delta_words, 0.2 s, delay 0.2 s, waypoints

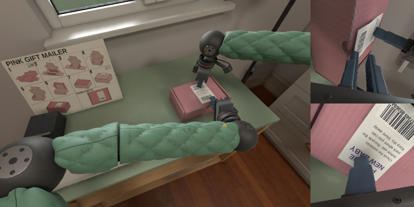R 183 486 465, -1 100 3, -36 2 -93, 0. L 215 475 355, -3 40 92, -13 -91 39, 13. Base. Camera 579, -5 80 60, 100 6 0

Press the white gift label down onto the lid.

R right 2 up 2 near 4 tipaway 0 open 1 L left 18 up 12 near 17 tipaway 0 open 9 B500500500
